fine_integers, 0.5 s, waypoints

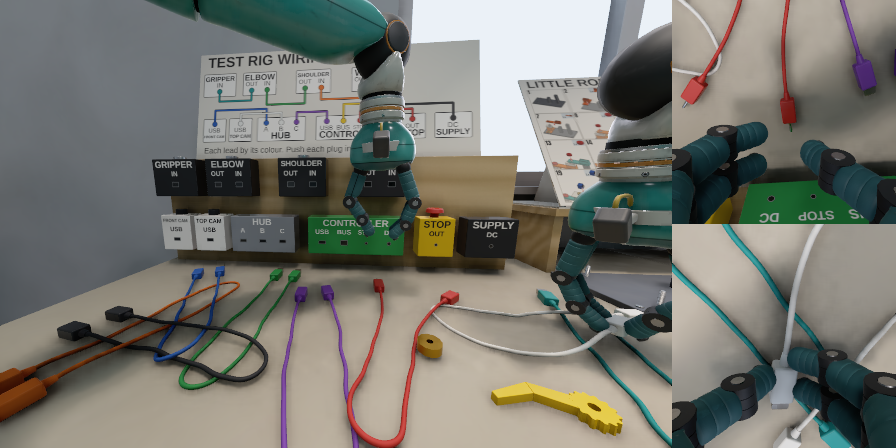R 354 -345 31, 4 -11 -99, 93 36 -1, 8, tips 0 -13 144, 12 10 146, -12 12 146. L 513 -141 109, 9 -7 -99, 41 91 -3, 21, tips 0 19 145, 12 -19 147, -12 -19 147. Base. Head -9 9. Camera 187 -15 169, 97 -16 -16, -16 -99 0
35428,-34537,3133,17209,25192,-1033,778,0,-1346,14368,1152,1038,14562,-1151,1247,14625,51282,-14081,10894,6282,29750,-750,2097,0,1949,14547,1152,-1858,14652,-1151,-1858,14653,0,0,0,-1641,1614

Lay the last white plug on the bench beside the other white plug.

33812,-38081,3220,21212,22035,-1185,0,0,314,13618,1151,-279,13943,-1151,-353,13902,51288,-14077,10881,6282,29750,-746,2004,0,1924,14566,1151,-1843,14700,-1151,-1842,14700,-30,19,-1,-1641,1614
